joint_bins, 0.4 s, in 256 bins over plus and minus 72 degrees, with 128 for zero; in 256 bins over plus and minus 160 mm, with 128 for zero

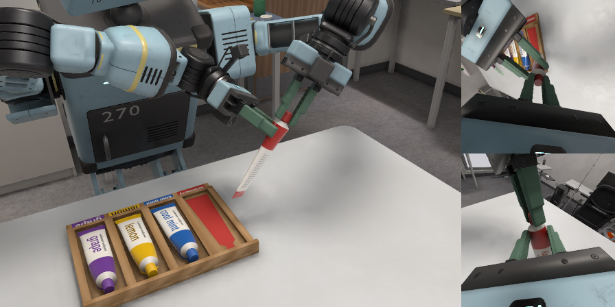R joints 147 0 -106 110 -140 69 -105, 511 151 179, 83 40 -38, 55 -68 48, 36. L joints -50 130 102 94 123 -82 -155, 518 174 206, 0 -59 -81, 43 73 -53, 17. Torso joints 381. Base. Camera 1117 -204 553, -78 35 -51, 43 90 -5

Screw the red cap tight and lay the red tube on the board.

128 128 128 128 128 128 128 69 126 128 131 128 127 127 98 20 128 128 128 128
